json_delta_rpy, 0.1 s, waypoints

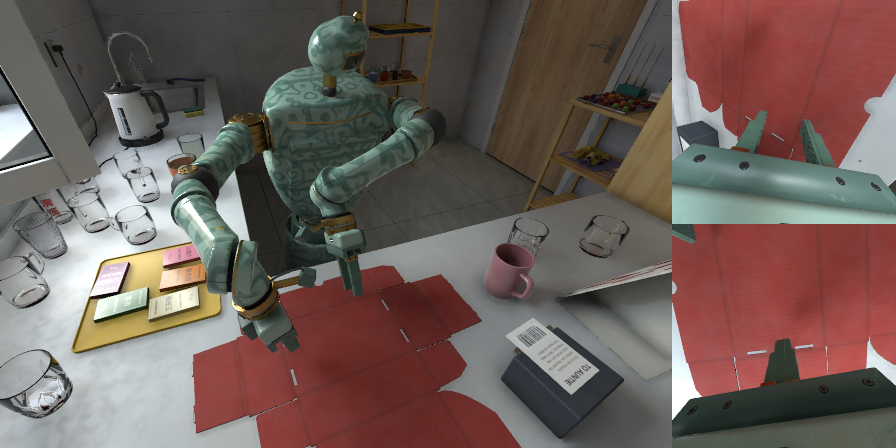R 719 -267 849, 8 29 -95, 98 14 13, 0. L 636 -115 853, 56 2 -83, -83 -2 -56, 48. Base. Camera 1051 -296 1369, -75 26 -61, 33 94 -1

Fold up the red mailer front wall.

{"right": {"position": {"x": 22.7, "y": 13.4, "z": -32.2}, "rotation": {"roll": -1.1, "pitch": 0.5, "yaw": -1.0}}, "left": {"position": {"x": 8.8, "y": -3.7, "z": -24.1}, "rotation": {"roll": 0.0, "pitch": -0.7, "yaw": 0.0}}, "base": {"forward": 0.2, "left": -0.1, "turn_left": 0.0}}
